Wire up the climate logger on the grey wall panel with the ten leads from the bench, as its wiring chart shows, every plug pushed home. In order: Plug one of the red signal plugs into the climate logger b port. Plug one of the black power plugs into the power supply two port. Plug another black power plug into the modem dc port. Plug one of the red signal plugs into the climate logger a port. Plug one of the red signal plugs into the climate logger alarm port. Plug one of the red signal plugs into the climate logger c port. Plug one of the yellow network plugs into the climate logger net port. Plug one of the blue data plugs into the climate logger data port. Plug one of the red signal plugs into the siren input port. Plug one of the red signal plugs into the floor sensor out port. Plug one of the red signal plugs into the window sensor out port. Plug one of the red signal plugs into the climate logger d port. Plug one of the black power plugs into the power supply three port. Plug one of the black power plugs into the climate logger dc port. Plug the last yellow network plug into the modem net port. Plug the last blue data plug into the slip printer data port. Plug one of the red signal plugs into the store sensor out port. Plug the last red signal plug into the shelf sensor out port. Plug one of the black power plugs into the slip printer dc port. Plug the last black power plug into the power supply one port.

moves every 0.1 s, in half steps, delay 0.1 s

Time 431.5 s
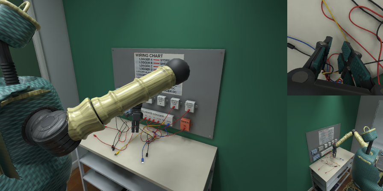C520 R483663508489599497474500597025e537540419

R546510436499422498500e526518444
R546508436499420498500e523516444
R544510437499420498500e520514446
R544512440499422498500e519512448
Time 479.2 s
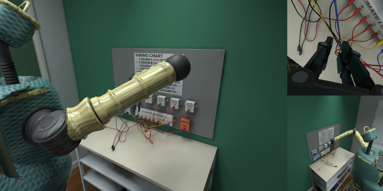C520 R478631532500599511600500504021e531535428

R391552544501444502500e465538586
R391552544501444502500e461540587
R393552543501446502500e455542587
R393552543501446502500e451544585
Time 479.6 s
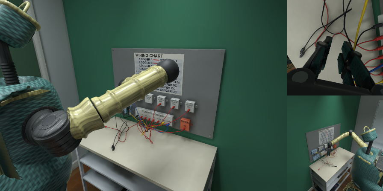C520 R455643541495599510590500544025e522543447

R391554544501446502500e446546585
R391552544503446500503e441550583
R392552543503446500500e437556581
R394550544501446502500e434554576
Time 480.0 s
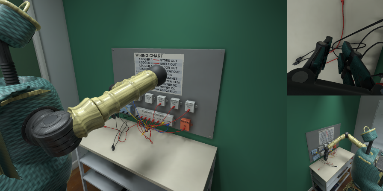C520 R431655551491599507564500577025e509554466

R406548553501452502500e430554572
R425546560502460499500e432558565
R457544570502472499500
R488546573501486502500
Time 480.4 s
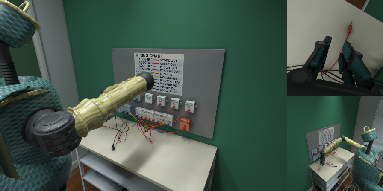C520 R413665562489599503535501594028e494566480

R505556556
R508562535503500500500e480550517
R506554516
R504538507
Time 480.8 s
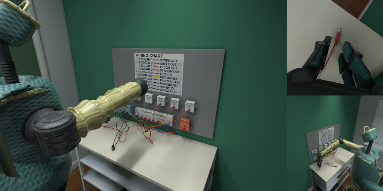C520 R413677573488599503531501595028e489576484

R504518502
R503506500
hold
hold
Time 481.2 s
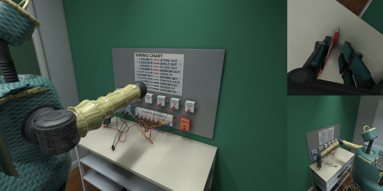C520 R413681573489599504532500595028e489577484

R499510496500500500495
R499522493500500500493e502516499
R501532494
R502534496
